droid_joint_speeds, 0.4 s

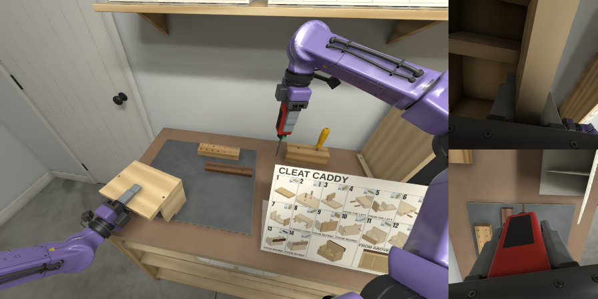R joints 136 52 60 86 -20 -124 -4, 520 -324 345, 0 0 -100, -97 24 0, 46. L joints 113 54 23 116 -93 59 -120, 545 169 137, 75 -66 -1, 0 0 100, 22. Torso joints 785. Base. Head -15 43. Camera 132 -22 656, 70 -20 -68, -27 -96 0

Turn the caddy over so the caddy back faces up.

[0.01, 0.01, 0.00, 0.01, 0.00, 0.00, 0.01, 0.61, 0.00, -0.02, 0.01, -0.01, 0.01, 0.00, 0.01, 1.00, 0.000, 0.000, 0.000, 0.000, 0.00, 0.00]
